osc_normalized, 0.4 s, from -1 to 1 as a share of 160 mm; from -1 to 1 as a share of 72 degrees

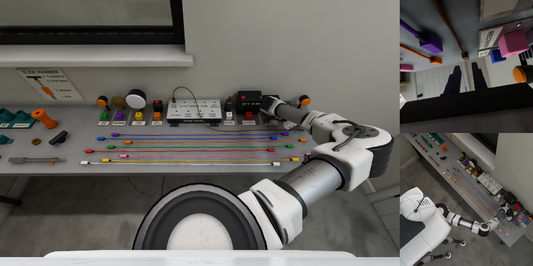R 714 -470 843, 0 -82 -57, 100 0 0, 24. Base. Head 0 55. Camera 242 0 1450, 57 0 -82, 0 -100 0

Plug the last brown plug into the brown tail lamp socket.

[0.012, -0.114, -0.130, 0.001, 0.001, 0.005, 1.00, 0.000, 0.000, 0.000, 0.000, 0.000]
